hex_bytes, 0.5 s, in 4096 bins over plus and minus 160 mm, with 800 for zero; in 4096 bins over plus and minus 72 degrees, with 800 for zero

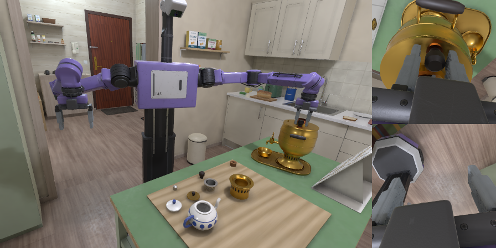R -419 294 730, 0 100 0, -94 0 -34, 94. L 618 296 954, -1 100 0, -85 0 53, 38. Base. Camera 578, 2 34 94, 100 -6 0

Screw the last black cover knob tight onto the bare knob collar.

80080080080080080000081780E63B800800800986800800800
